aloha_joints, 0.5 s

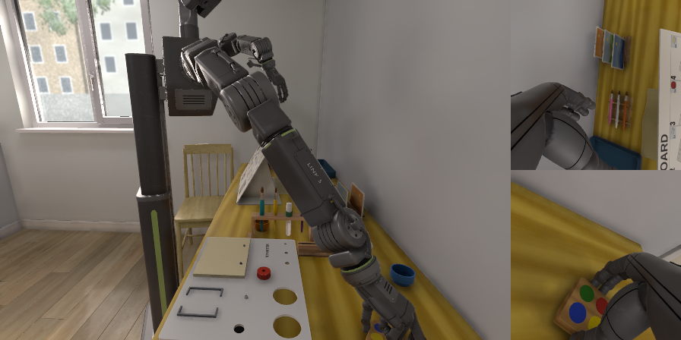R joints 28 70 -90 43 57 -4 79, 314 -721 16, 0 0 -100, 58 -81 0, 50, tips 12 7 104, 20 69 105, 5 69 105, -8 34 49, -18 33 44. L joints 133 37 -113 128 -84 68 -155, 403 101 440, 6 47 -88, -56 74 36, 81, tips 13 10 103, 18 -89 104, 3 -90 105, -11 -90 102, -24 -88 86. Torso joints 847. Base. Camera -5 -990 406, 28 93 -25, 96 -29 0
[2.313, 0.650, -1.967, 2.232, -1.462, 1.191, -2.707, 1.00, 0.013, 0.010, 0.103, 0.018, -0.089, 0.104, 0.003, -0.090, 0.105, -0.011, -0.090, 0.102, -0.024, -0.088, 0.086, 0.480, 1.226, -1.564, 0.753, 0.990, -0.073, 1.386, 0.61, 0.012, 0.007, 0.104, 0.020, 0.069, 0.105, 0.005, 0.069, 0.105, -0.008, 0.034, 0.049, -0.018, 0.033, 0.044, 0.847, 0.000, 0.000, 0.000]

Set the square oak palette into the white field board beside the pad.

[2.314, 0.652, -1.967, 2.234, -1.462, 1.191, -2.707, 1.00, 0.013, 0.010, 0.103, 0.018, -0.089, 0.104, 0.003, -0.090, 0.105, -0.011, -0.090, 0.102, -0.024, -0.088, 0.086, 0.155, 1.505, -1.197, 1.211, 0.512, -0.317, 1.951, 0.43, 0.014, 0.023, 0.103, 0.020, 0.061, 0.104, 0.005, 0.061, 0.103, -0.009, 0.035, 0.047, -0.018, 0.035, 0.042, 0.847, 0.000, 0.000, 0.000]
